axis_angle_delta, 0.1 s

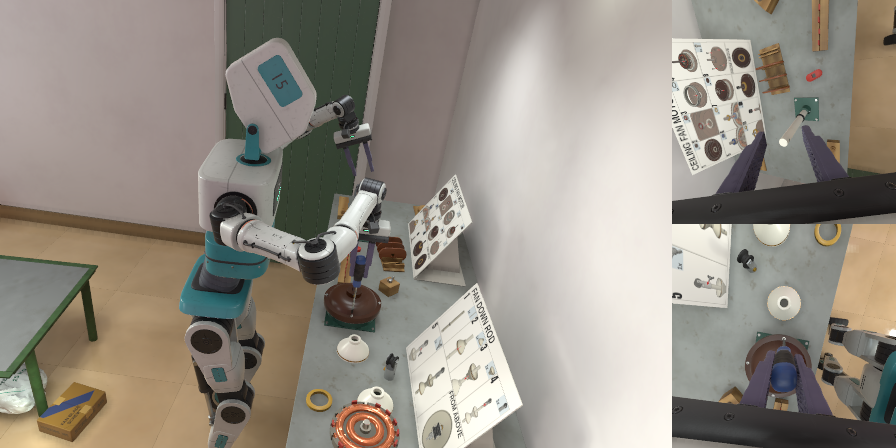R 408 -172 220, 0 0 -100, -100 3 0, 29. L 423 353 320, 39 11 -91, -92 2 -39, 55. Base. Camera 268 -1362 1024, 4 88 -48, 99 1 11

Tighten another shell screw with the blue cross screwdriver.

right position: 0.0 0.0 0.0; rotation: 0.00 0.00 1.00 29.5; gripper: 0.0
left position: 0.0 0.0 0.0
base: 0.0 0.0 0.0
